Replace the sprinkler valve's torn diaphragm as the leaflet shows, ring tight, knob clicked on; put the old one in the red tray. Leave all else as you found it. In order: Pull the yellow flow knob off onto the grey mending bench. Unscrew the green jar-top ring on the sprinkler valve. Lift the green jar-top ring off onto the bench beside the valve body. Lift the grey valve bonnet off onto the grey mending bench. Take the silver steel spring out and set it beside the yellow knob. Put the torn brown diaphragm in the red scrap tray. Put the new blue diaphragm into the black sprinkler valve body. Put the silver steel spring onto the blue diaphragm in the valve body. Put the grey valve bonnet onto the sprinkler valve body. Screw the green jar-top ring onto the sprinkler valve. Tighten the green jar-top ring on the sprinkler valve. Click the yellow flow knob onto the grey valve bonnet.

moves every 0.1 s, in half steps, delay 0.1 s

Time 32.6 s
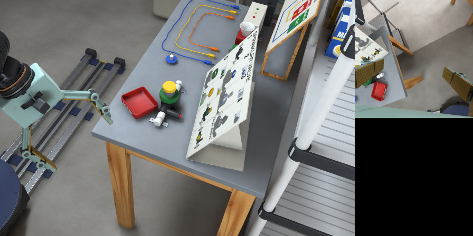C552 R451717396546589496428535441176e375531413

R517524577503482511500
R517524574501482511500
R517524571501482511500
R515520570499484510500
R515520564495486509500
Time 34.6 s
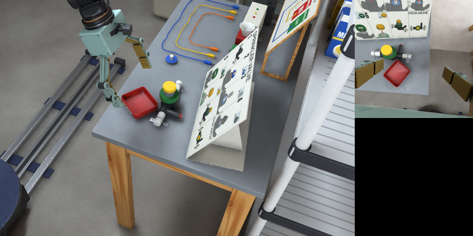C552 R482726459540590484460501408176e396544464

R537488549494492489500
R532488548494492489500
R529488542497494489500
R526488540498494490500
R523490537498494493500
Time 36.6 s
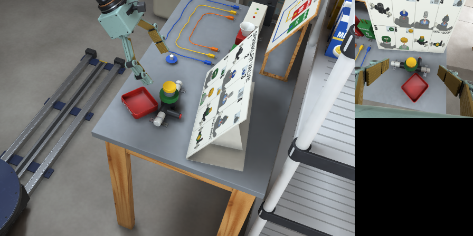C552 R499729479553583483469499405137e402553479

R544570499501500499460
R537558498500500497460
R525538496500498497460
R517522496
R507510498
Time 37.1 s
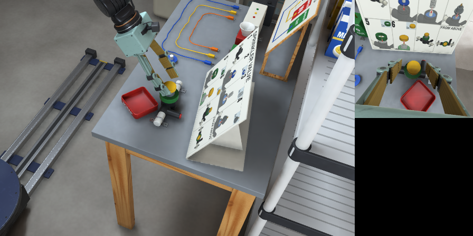C552 R507743478553583483470499405068e413566480

R501502501
hold
R501500499500500500467
R500500500
hold
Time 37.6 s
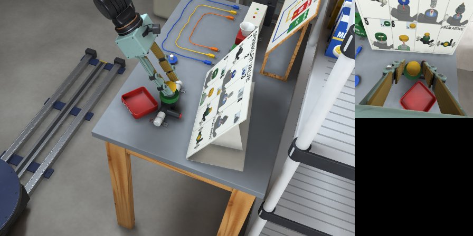C552 R507743478553583483470500405046e413566479

hold
hold
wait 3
R500490500
R500478500
R499466504
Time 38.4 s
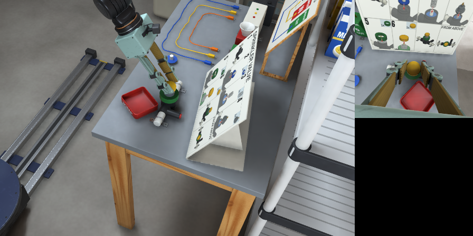C552 R507742478553583483470500405046e412565479

R498468511
R489488533500498500500
R483510558500494500500
R480532573499492499500
R477548576500490500500
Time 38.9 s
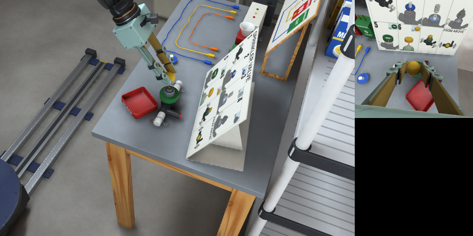C552 R505739488554583485473500404046e409564486

R477558576500490500500
R480562573503488500500
R480566570503488500500
R481566563503490500500
R486560549503492500500
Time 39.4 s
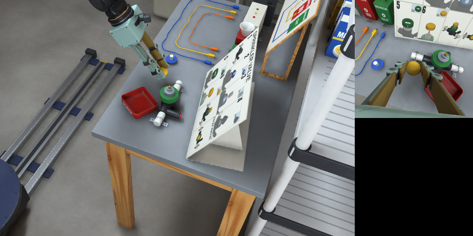C552 R499756508555583489481499402046e413577501

R492550533503492500500
R497536516
R497524506
R499512501
hold
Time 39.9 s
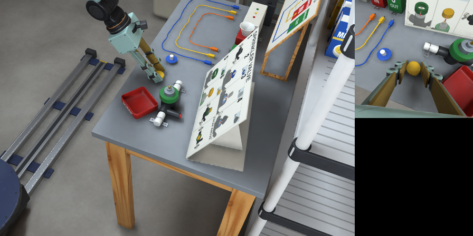C552 R497766514556583492485500401046e416584505

hold
R501504499500500500522
hold
hold
hold
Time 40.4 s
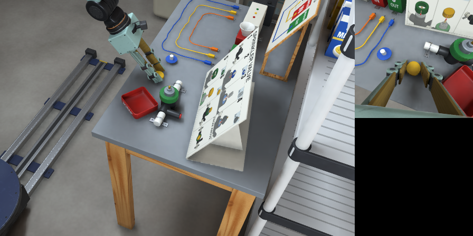C552 R497766514556583492486500401055e416584505

R500504500
hold
R499500499500500500521
R490484499503506503500
R484466494506514505500
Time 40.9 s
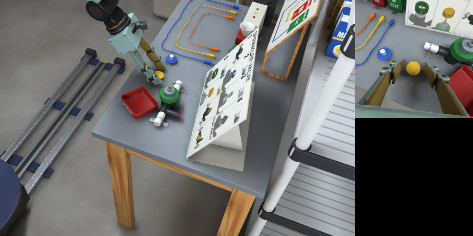C552 R496766514555583492485500401084e415583505

R488460484506522508500
R498468472509528511500
R505478470511528512500
R507482471509526511500
R507488474508526510500
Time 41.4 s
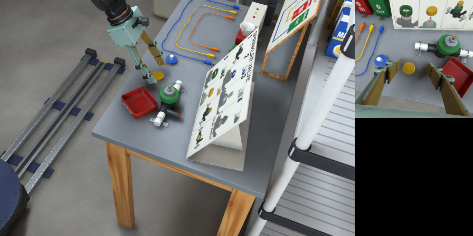C552 R495757508547588488463507407089e413574499

R509488475508524510500
R507488474508522510500
R509490475508522510500
R507492477508524510500
R510490477509524508500
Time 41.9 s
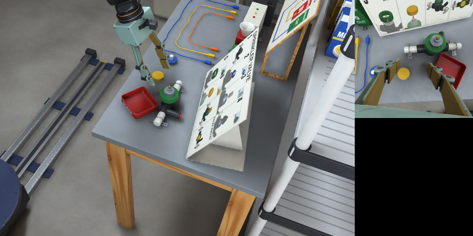C552 R497754501536592485442509419089e414573493

R510492474510526509500
R511492472509528511500
R511494470511530512500
R512492468513532512500
R514492467513532512500
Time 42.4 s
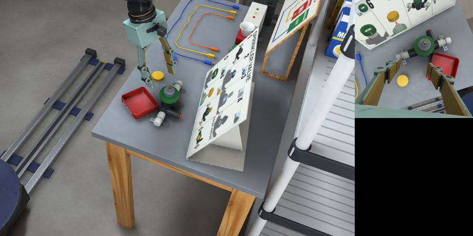C552 R500752494523596486422510438089e417573484

R515494468513532512500
R517496467513534512500
R518498462512534514500
R518502462512532514500
R518512462512532511500
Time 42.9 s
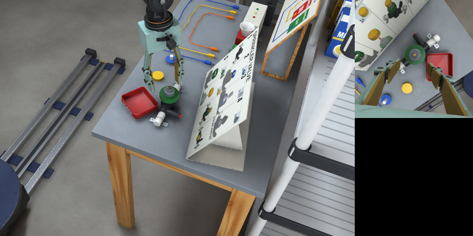C552 R505750484508599493406505468089e423578473

R516516464510530509500
R512522478509520508500
R505522491506512503500
R501512499
hold
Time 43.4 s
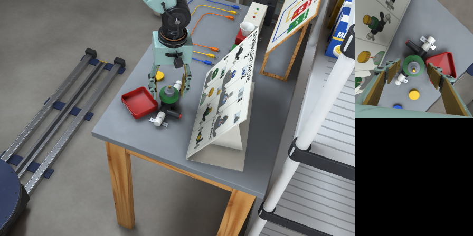C552 R508755478500600500401500488089e428584466

hold
R499500499500500500467
hold
hold
hold
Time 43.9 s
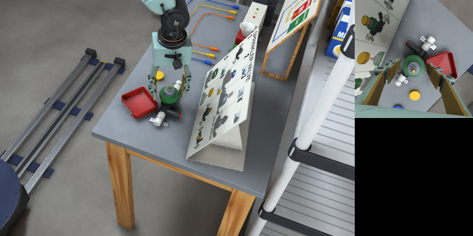C552 R508755478500600500401500488082e428584466

hold
hold
hold
hold
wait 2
R499500501500484500500
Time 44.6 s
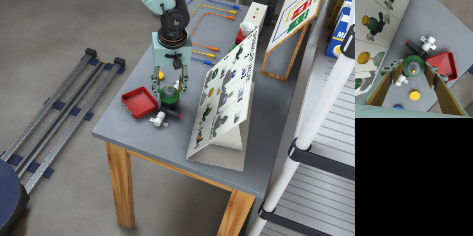C552 R508755478500600500401500488066e428584466

R499500501500464500500
R500500500500444500500
R500500500500430500500
R500500500500424500500
R500500500500422500500
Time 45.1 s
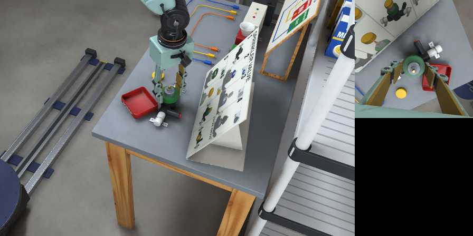C552 R508755478500600500422500437066e428584466

R500500500500422500500
R500500500500422500500
R499500501500428500500
R499500501500442500500
R499500501500460500500
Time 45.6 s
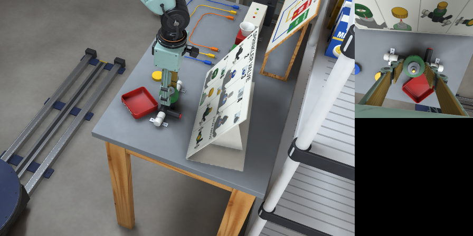C552 R508755478500600500480500402066e428584466

R500500500500480500500
hold
hold
R500500503500502500514
hold
hold
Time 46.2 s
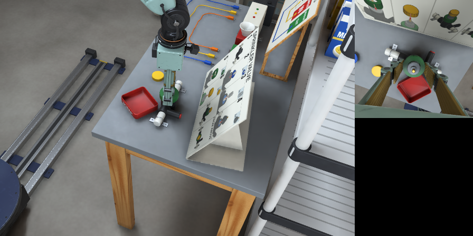C552 R508755478500600500489500401066e428584466

R500500500
hold
hold
R500500500500504500500
R500500500500518500500
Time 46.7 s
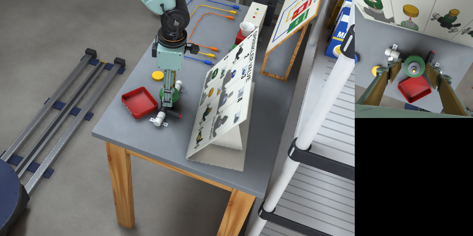C552 R508755478500600500488500401081e428584466

R500500500500534500500
R500500500500556500500
R500500500500574500500
R500500500499580501500
R500500500499580501500
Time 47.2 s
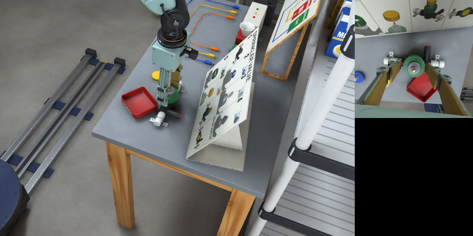C552 R508755478500600500442500419080e428584466

R500502500500580500500
R500500500500580500500
R500500500500580500500
R500500500500580500500
R500500500500578500500
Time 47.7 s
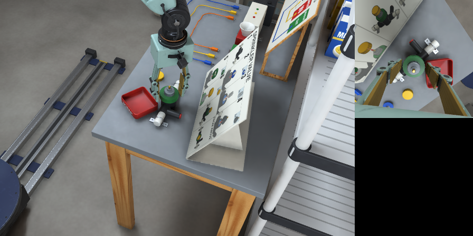C552 R508755478500600500401500483080e428584466

R500500500500578500500
R500500500500580500500
R500500500500580500500
R500500500500580500500
R500500500500578500500
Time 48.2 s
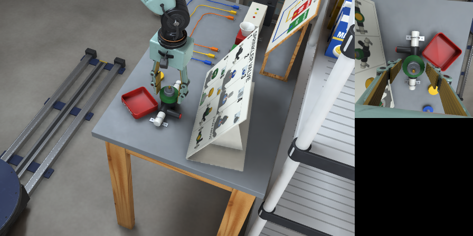C552 R508755478500600500418500558080e428584466

R500500500500578500500
R500500500500580500500
R500500500500580500500
R500500500500580500500
R500500500500580500500
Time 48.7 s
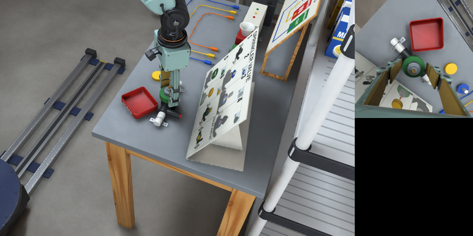C552 R508755478500600500482500598080e428584466

R500500500500580500500
R500500500500578500500
R500500500500580500500
R500500500500580500500
R500500500500578500500
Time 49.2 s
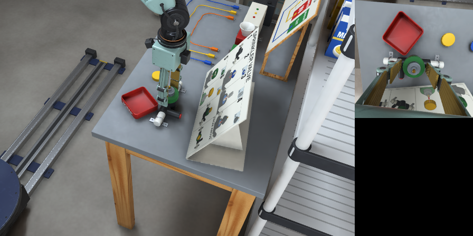C552 R508755478500600500557500582080e428584466

R500500500501578501500
R500500500501580501500
R500500500500580500500
R500500500500580500500
R500500500500580500500
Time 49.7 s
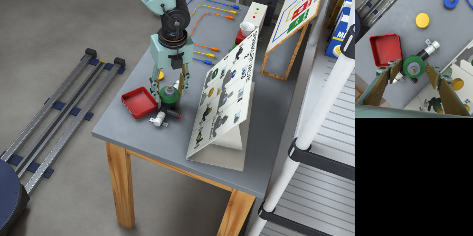C552 R508755478500600500598500519080e428584466

R500500500500580500500
R499500501500578500500
R500500500500580500500
R500500500500580500500
R500500500500580500500
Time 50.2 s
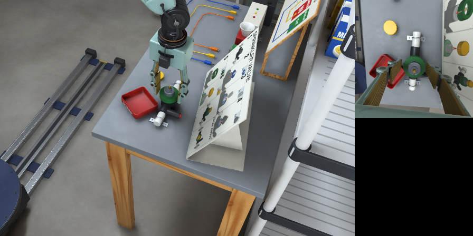C552 R508755478500600500583500444080e428584466

R500500500500576500500
R500500500500558500500
R500500500500538500500
R500500500500518500500
hold
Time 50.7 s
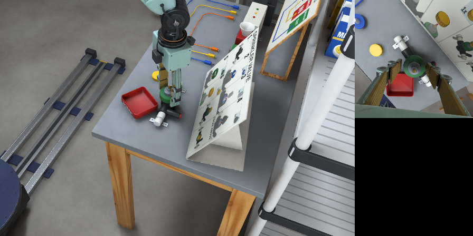C552 R508755478500600500540500408080e428584466

R500500500500500500500
R500500500500500500475
hold
hold
hold
hold
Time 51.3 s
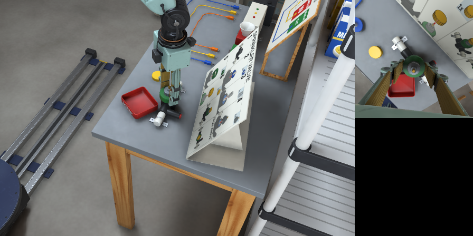C552 R508755478500600500540500408066e428584466

hold
R499500501500496500500
R499498501500482500500
R499498501500464500500
R499498501500442500500
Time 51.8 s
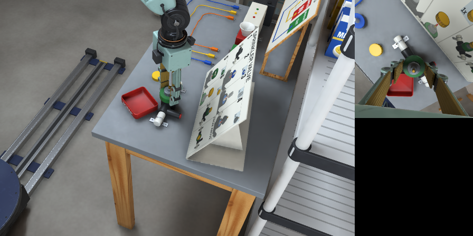C552 R508755478500600500552500415066e428584466

R499498501500426500500
R499498501500420500500
R499498501500420500500
R499498501500418500500
R499498501500418500500
